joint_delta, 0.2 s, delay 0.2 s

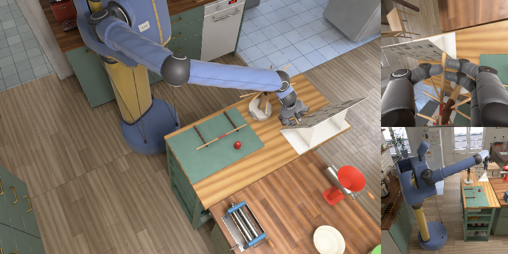R joints 108 14 -118 65 -44 23 -81, 1064 45 1204, 28 39 -88, -51 -72 -48, 2, tips 0 -14 159, 15 10 161, -15 10 161. Torso joints 839. Base. Camera 1076 -909 2419, -28 42 -86, 80 60 3

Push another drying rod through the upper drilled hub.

R510514529604490435559498t500508494i500495498m500495497 B500500500
